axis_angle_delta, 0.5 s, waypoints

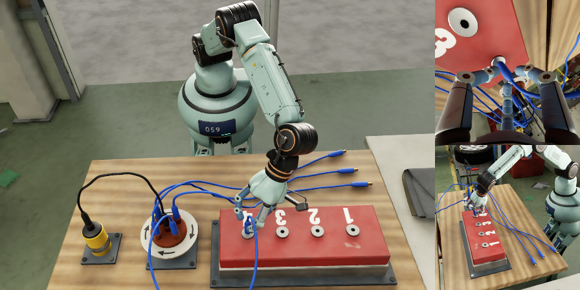R 626 111 159, 25 -42 -87, 45 -75 49, 32, tips 0 -24 147, 21 12 147, -21 12 147. Base. Camera 1177 102 960, -72 -7 -69, -3 100 -7

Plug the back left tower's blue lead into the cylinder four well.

position: 0.3 -0.2 0.5; rotation: 0.85 0.53 0.06 6.8; gripper: 3.2; thumb: 0.0 0.0 0.0; index: 0.0 0.0 0.0; middle: 0.0 0.0 0.0
base: 0.0 0.0 0.0
